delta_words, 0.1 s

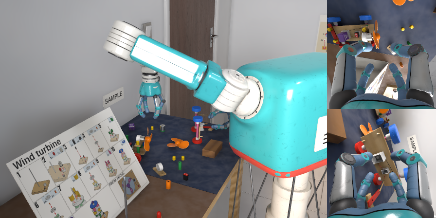R 213 609 1373, -96 24 -16, -23 -31 92, 48, tips 0 -31 123, 31 0 123, 0 31 123, -31 0 123. L -52 491 1196, 0 100 0, 87 0 50, 49, tips 0 31 123, 31 0 123, 0 -32 123, -31 0 124. Base. Camera 689, 0 37 93, 100 1 0

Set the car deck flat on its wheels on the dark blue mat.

R right 1 down 7 away 1 tipnear 8 cw 6 tipleft 1 open 1t500500500i500500500m500500500r500500500 L right 0 open 1t500500500i500500500m500500500r500500500 B500500500
